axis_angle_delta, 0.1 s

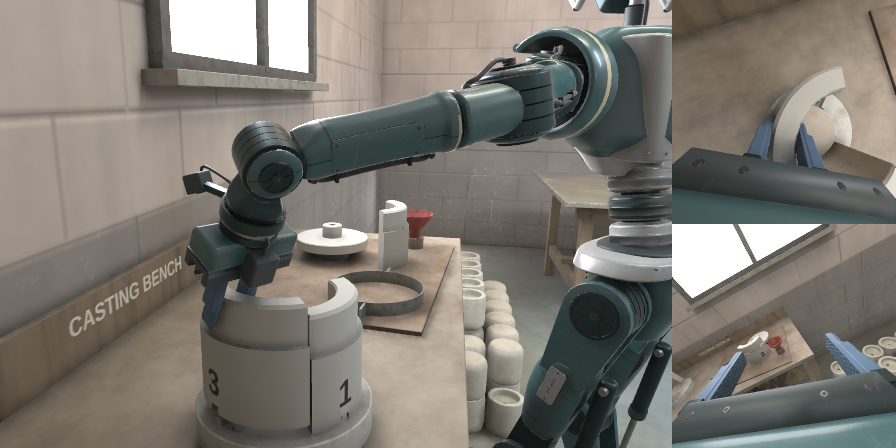R 279 -387 385, 82 52 -22, 48 -85 -20, 110. L 99 805 184, 44 4 -90, 9 -100 0, 30. Base. Camera -453 1074 434, 76 -60 -23, -62 -79 1

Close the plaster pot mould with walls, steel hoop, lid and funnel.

right position: 0.0 -0.1 0.0; rotation: 0.99 -0.17 0.02 0.1
left position: 0.1 -0.3 -0.1; rotation: -0.84 0.24 -0.49 0.3; gripper: 0.0
base: 0.0 0.0 0.0
